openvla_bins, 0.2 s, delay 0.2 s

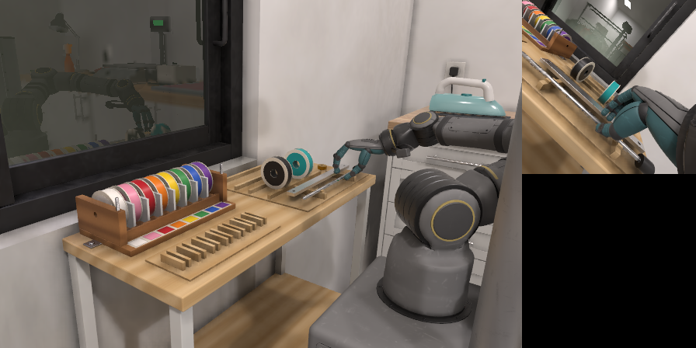R 200 -4 1043, -46 82 33, -78 -55 29, 15, tips 13 25 105, 18 53 106, 4 53 105. Base. Camera 322, 2 -95 -30

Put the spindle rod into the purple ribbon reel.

128 128 128 128 128 128 49 128 128 128 128 128 128 128 128 128 128 128 128
